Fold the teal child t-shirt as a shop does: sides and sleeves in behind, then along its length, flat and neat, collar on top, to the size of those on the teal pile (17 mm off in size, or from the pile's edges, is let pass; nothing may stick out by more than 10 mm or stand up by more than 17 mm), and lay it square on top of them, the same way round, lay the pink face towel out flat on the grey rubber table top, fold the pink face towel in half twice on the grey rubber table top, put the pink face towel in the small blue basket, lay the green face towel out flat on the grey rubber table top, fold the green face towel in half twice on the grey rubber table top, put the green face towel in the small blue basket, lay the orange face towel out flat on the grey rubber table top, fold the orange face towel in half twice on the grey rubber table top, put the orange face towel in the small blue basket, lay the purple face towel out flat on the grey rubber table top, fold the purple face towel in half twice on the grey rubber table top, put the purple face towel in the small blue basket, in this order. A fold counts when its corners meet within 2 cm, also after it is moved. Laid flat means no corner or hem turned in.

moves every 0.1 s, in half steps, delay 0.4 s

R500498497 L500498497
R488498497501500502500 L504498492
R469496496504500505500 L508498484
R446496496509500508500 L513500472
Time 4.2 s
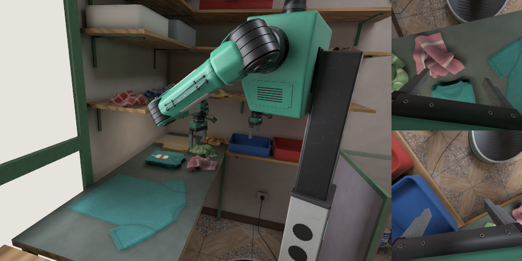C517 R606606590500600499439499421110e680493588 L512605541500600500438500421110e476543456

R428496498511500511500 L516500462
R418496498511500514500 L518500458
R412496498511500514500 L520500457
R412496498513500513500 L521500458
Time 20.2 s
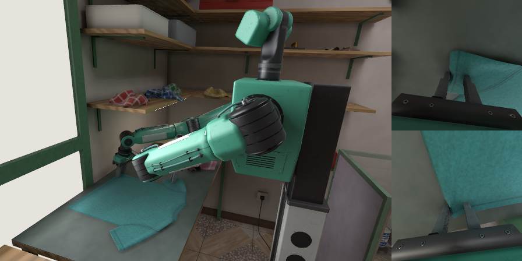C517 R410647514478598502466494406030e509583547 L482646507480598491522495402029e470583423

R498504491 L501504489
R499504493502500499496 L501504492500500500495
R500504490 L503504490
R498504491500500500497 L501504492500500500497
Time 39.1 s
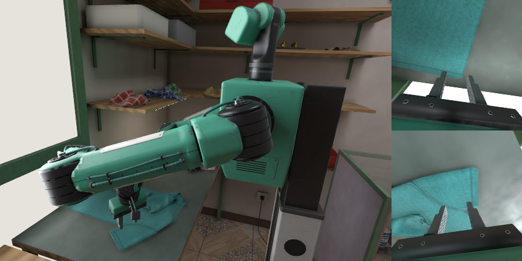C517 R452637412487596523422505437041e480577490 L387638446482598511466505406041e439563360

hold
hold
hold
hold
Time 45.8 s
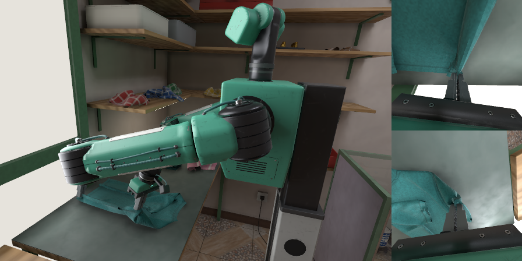C517 R460625417471596503446486417002e481574511 L387638456476597494467486407002e439561378

R520494548491480502500 L510494520491500502500
R520500548491480502500e539488576 L510496520490500503500
R520502548491480502500 L509498518491500505500
R520502548491480502500 L509498518492500503500
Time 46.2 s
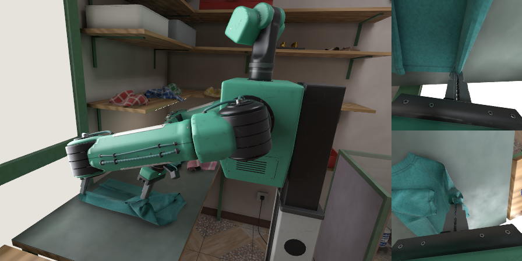C517 R464621429468594491461479411002e485570527 L389637460474596488467479408002e440560385

R518506546491480502500 L509500518492500503500
R518510546490480503500 L509502518491500505500
R520516545490478503500e560488565 L508504517491500505500
R519520544490478500500 L508504517490500503500
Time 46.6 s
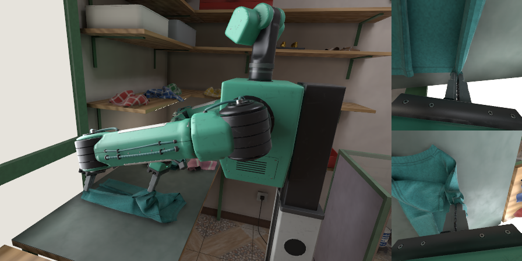C517 R468620440469593480475472407002e494568543 L391637465472594481468472410002e441560392

R516524541490478500500 L508508514490500503500
R515532539490476500500 L508510514491500505500
R515536532489476499500 L507510512491500505500
R512538526489476499500 L507512509490502503500
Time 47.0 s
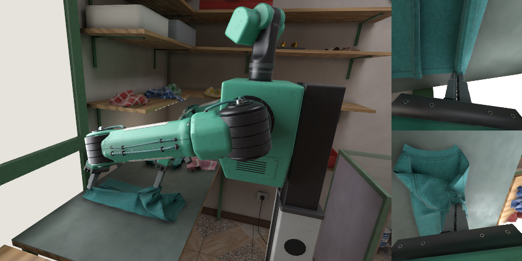C517 R472623450471590468490464407002e507567558 L392637469469592475469466411002e444560400

R510544520489474499500 L506514505488502504500
R507546515488474497500e512492509 L504514502489500506500
R505538509490480497500e500490503 L503510500492500503500
R502526503494486499500e497498500 L502506499494500502500
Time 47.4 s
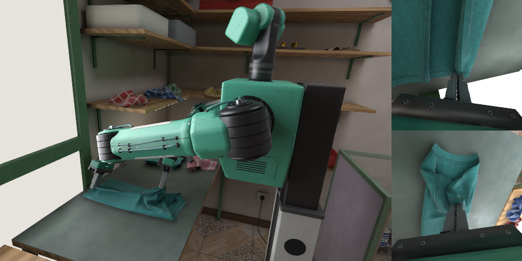C517 R475629459478587456506457410002e519565568 L393640473467589468470458414002e448562409

R502514499 L503502498
L503500498
hold
R502498499500498500500
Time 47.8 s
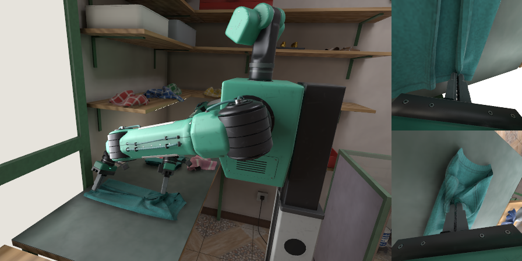C517 R476638463487583446520449416002e523563571 L394643474465586462470451418002e452564417

hold
hold
hold
hold
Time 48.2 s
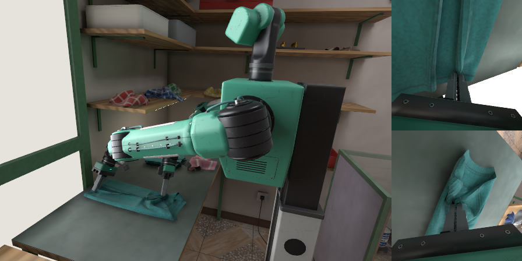C517 R476641463490583445523448418002e523564571 L394644474464584460471449419002e453565418

R501498494 L502496496
R502500493 L501496494
L501498494
hold
hold
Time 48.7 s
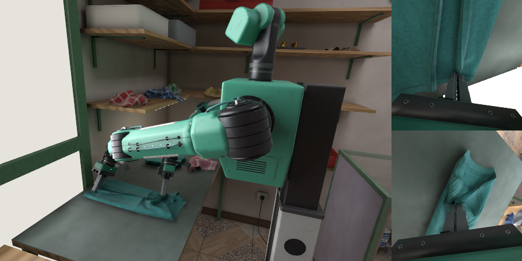C517 R476641463490582444524448418002e523564571 L394644474464585460471450419002e453565418

hold
R500498500504500502510 L504496499504500499510
R500496503508500504515 L504496502510500497515
R498496504514500505500 L504494505514500495500
R498496507516500505511 L506494508515500493511
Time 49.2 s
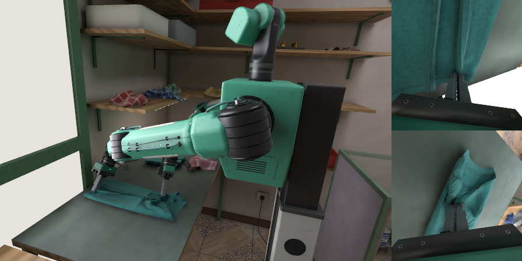C517 R476641463490582444524448418002e522564571 L394644474464585460471450419002e453565418

R499496508516500505500 L506494511518500494500
R499496508516500505511 L505494509518498494511
R499494508516500505500 L506494508518498494500
R499494508516500505505 L506494508518500494505
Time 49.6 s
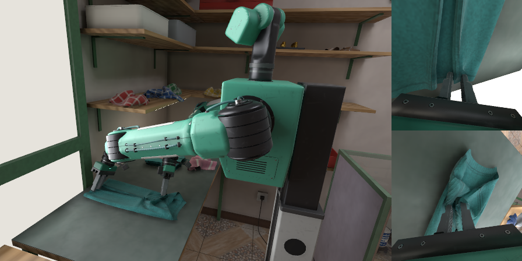C517 R476641464488585449525453415017e521563570 L394643475466588466470455416017e451564414

R499496506514500505500 L505494506515500496500
R498496504511500504500 L504496505509500498500
L503498500504500499500
L502498499
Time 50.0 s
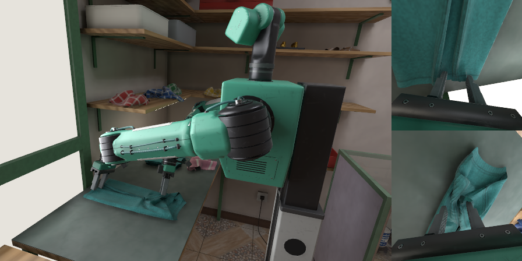C517 R475640466485590460527465410039e519562569 L395642478471593477468468411039e448563409

hold
hold
R503488498502506499500 L505484496504500499500
R506476498506512498500 L508472494508500497500
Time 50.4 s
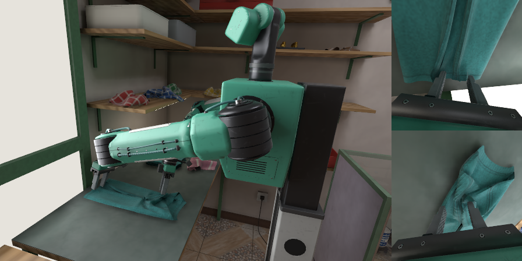C517 R474640467482593467528473408044e517562568 L396642479472595484468475409044e447563406

R506466498510518497500e482484494 L507460487512500496500
R509460498512522496500 L508456481516500495500
R510460497512522496500 L507458477516500495500
R512466496510522497500 L509464473514500495500
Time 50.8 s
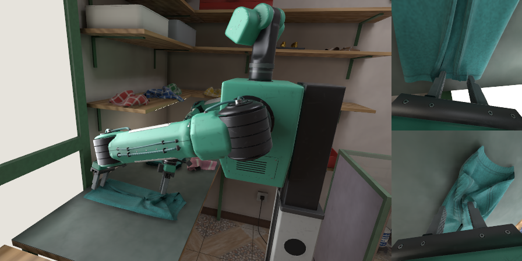C517 R475639468482593468526473407044e517562568 L396641479473595485468477408044e446563404

R513472497508520497500 L507470467509500495500
R515474496505516496500 L506476459506500498500
R516474495505516496500 L506482449506500498500e490500442
R517476492505516496500 L505482441e494502434
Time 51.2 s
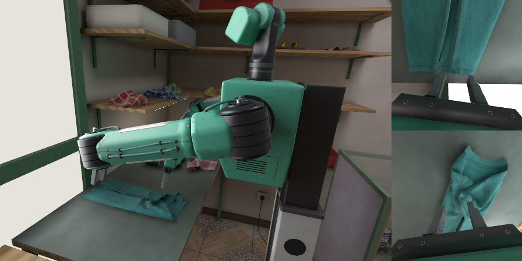C517 R476631468481596478511480403044e513559567 L397632476476597496467488406044e441559392

R518478491505516496500 L502484430503500498500
R520480490505516496500 L499484424503500498500
R521482488505516496500 L498486416504500499500
R521484488502516496500 L497488411504500499500
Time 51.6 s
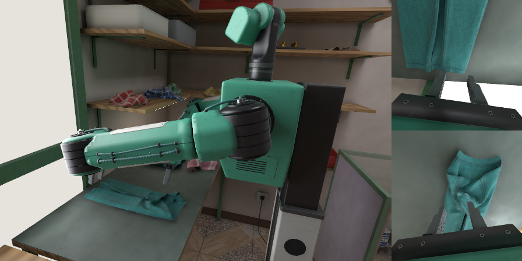C517 R479625467481597485497484401044e510558565 L399627467478598501467494406044e438557379

R524488489502516496500 L496492404503500498500
R524492489505514496500e481500485 L497494401503500498500
R520494490503512498500 L496494417
R515496491502508499500 L497496441502500499500
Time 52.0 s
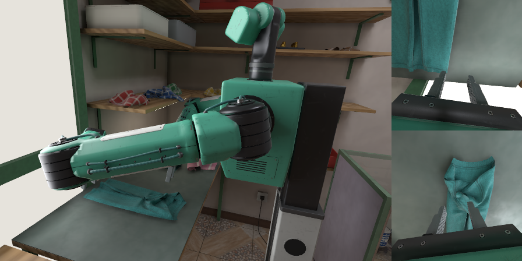C517 R483621466482598491484488402044e507558562 L398624451479598504467497406044e437556361

R510498497502504499500 L501498472
hold
hold
hold
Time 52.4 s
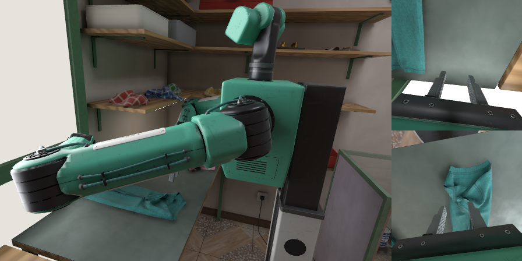C517 R487619463484599495473491404044e503558559 L397623431480598507466500406044e441554341

L502498499
hold
R503500500
hold
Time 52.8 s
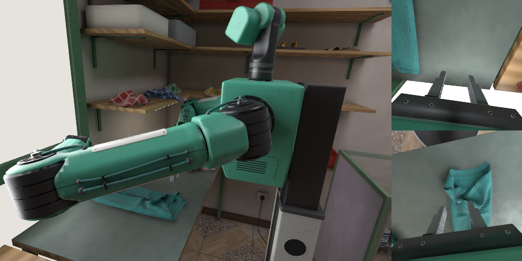C517 R489619463484599496471491405044e503559558 L397623427481598507466500406044e442554338

hold
hold
R495498494499508498500
R490498487499516498500
R486500478499522498500
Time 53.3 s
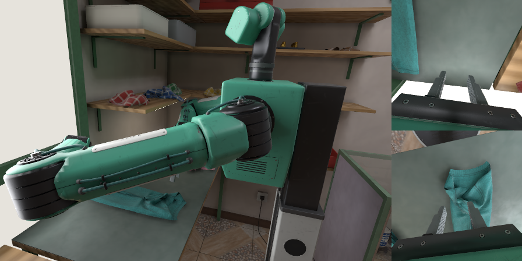C517 R489619463484599496472491405044e503559558 L397623427481598507466500406044e442554338

R482500474499528496497
R480500475499532496500
R482502476498532497500
R482502476498532497500
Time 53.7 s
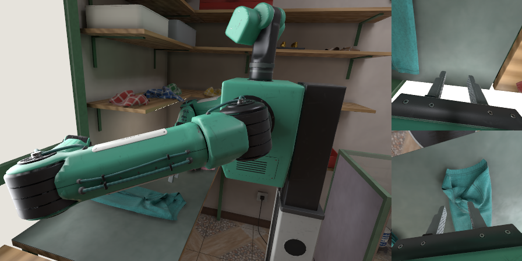C517 R487619461485599496464491407044e502560556 L397623427481598507466500406044e442554338

R483504478499532496500e483512475
R484504479499532496500e485512474
R485506481498530497500e491514479
R486508483498530497497
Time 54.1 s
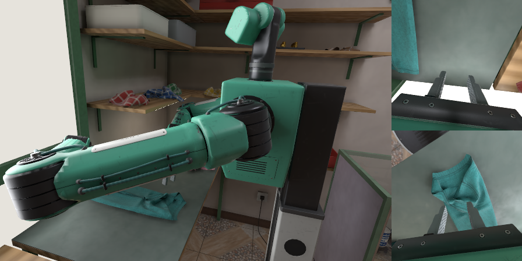C517 R482620456488599499443492418041e497564550 L397623427481598507466500406044e441554338

R486506485498532497500
R487508487498532497500
R487510487499532496500
R489510489499532496500
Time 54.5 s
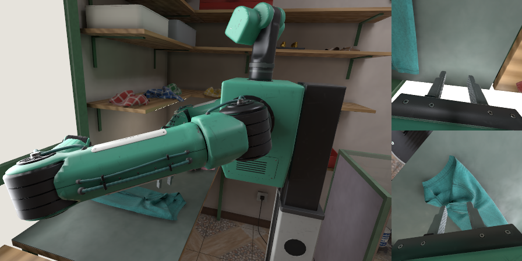C517 R478621451491600500425494435041e494567544 L397623427481598507466500406044e442554338

R490512490498532497500
R491514492498530497500
R489514493499530496497e500514490
R491516495499532496500e501514492
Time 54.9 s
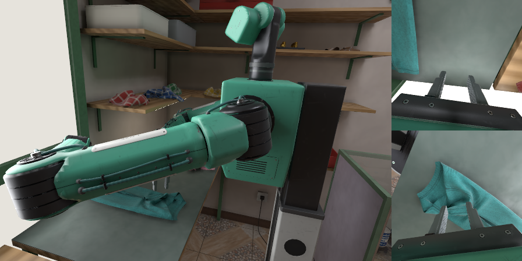C517 R475623448495600501411496455038e493571540 L397623427481598507466500406044e442554338

R492522496499530498500
R492542499499520498500
R494560499
R496562501500502500500
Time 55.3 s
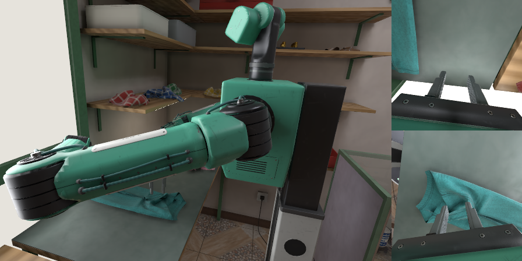C517 R472627446499600501403499478035e493575537 L397623427481598507466500406044e442554338

R498552501
R500530500e504508499
hold
hold
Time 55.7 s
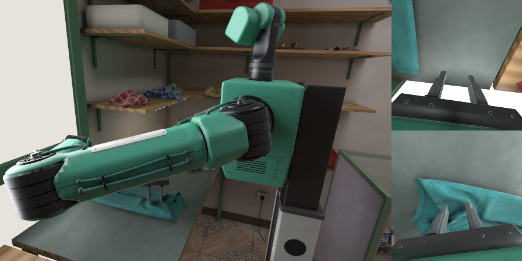C517 R470635445500600500401500490035e495581535 L397623427481598507466500406044e442554338

hold
hold
hold
R502498509
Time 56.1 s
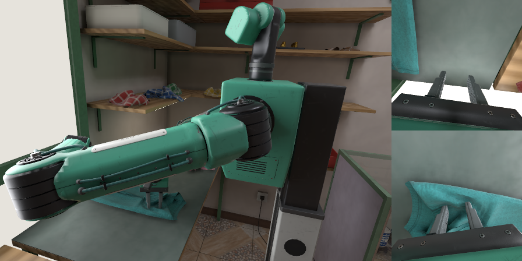C517 R470643445500600500400500490035e497583534 L397623427481598507466500406044e442554338

R501500517
R500500526
R500498533
R499498534
R499500534
R500500533
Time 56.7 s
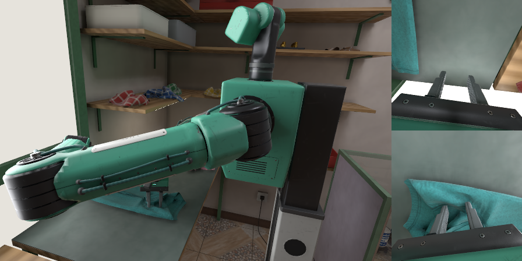C517 R470643446500600500400500490035e497583536 L397623427481598507466500406044e442554338

R500498533
R500498526500500503500e509488521
R499498518
hold
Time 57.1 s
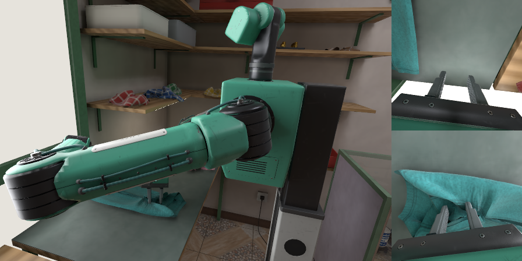C517 R469643453500600500400500490035e501582542 L397623427481598507466500406044e442554338

R502500503
hold
hold
hold
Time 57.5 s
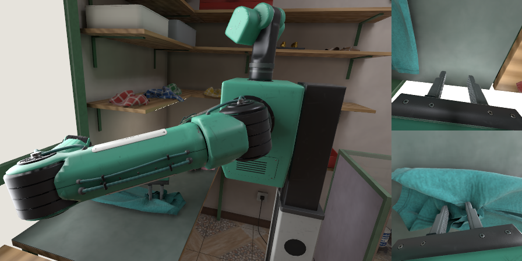C517 R469643460499600500400499490035e503580546 L397623427481598507466500406044e442554338

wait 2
R502498493
R502498486
R503498478
R503498472
R505498471499500498500
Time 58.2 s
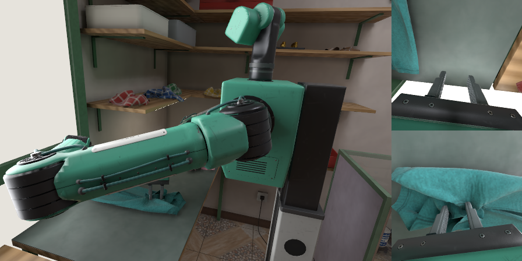C517 R469643460499600500400499490035e503580547 L397623427481598507466500406044e442554338

R505498471
R505498471
R503498472
R502498470
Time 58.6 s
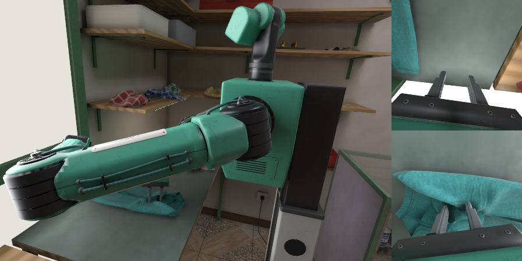C517 R469643455499600500400499490035e501581543 L397623427481598507466500406044e442554338

R504498469502500499500
R505498471e483500472
R505498474e486498478
R503498478
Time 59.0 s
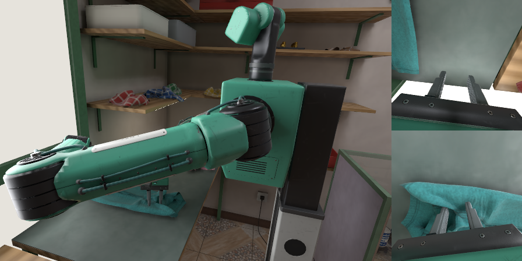C517 R470643448500600499400500490035e499583538 L397623427481598507466500406044e442554338

R503498485
hold
hold
hold
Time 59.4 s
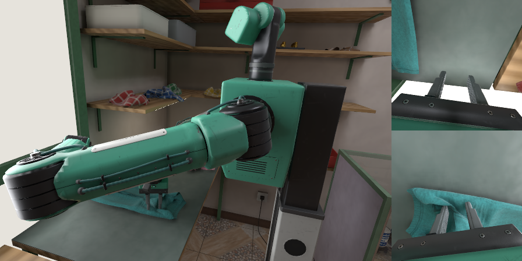C517 R470643442501600500400501490035e496584532 L397623427481598507466500406044e442554338

hold
hold
hold
hold
hold
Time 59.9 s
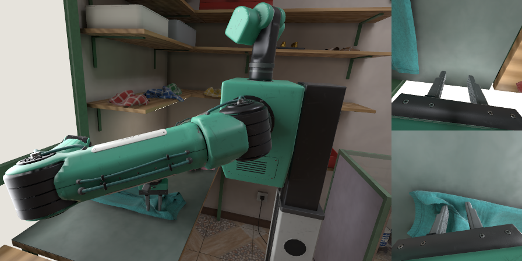C517 R470643440501600500400501490035e495584530 L397623427481598507466500406044e442554338

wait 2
R502474503
R504450505500500503497
R505444506500494503500
R509448508501488502500
R513458513503480500500e489468511
R515466516503474500497
R518472519504470502500
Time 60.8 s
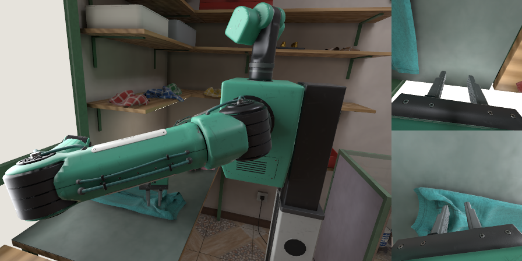C517 R470637441500600500400500490033e494582531 L397623427481598507466500406044e442554338

R524476522504470502497
R530478525504472502500
R533482530503472500500
R536484533503472500500
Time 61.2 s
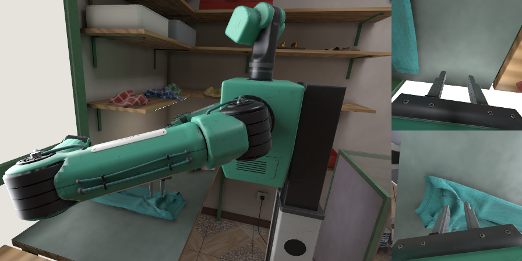C517 R473627444498600502404499473029e492576534 L397623427481598507466500406044e442554338

R540486535504472502495
R544490537504470502500
R545494538503472500500e518476539
R539496533503478500500e516480531
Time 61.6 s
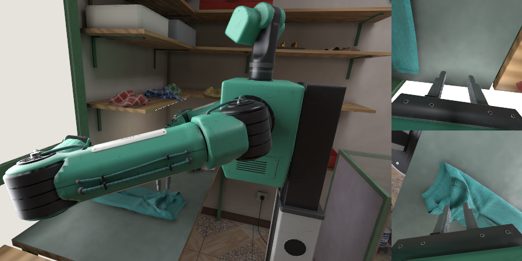C517 R478624449497600503411499455026e493572539 L397623427481598507466500406044e442554338

R528496523503486500500
R514498512503492500500
R505500504
hold
